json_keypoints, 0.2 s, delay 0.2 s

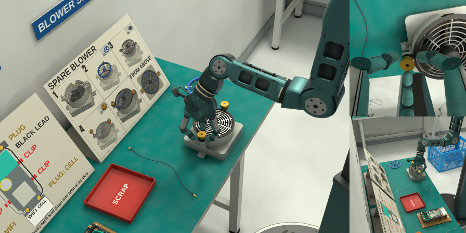R 344 180 94, 0 0 -100, -25 -97 0, 36, tips 0 -27 152, 23 13 153, -23 13 152. Camera -400 712 1076, 61 -36 -70, -57 -82 -7
{"arm": {"points": [344.6, 180.6, 214.2, 351.1, 207.8, 94.2, 337.0, 153.1, 94.3], "thumb": [0.0, -26.6, 152.3], "index": [22.9, 13.2, 152.6], "middle": [-23.0, 13.3, 152.0]}}

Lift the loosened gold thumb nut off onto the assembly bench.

{"arm": {"points": [343.1, 180.7, 214.1, 363.9, 200.8, 94.2, 323.3, 161.4, 93.9], "thumb": [0.0, -26.7, 152.3], "index": [23.1, 13.9, 153.0], "middle": [-23.5, 13.5, 152.2]}}
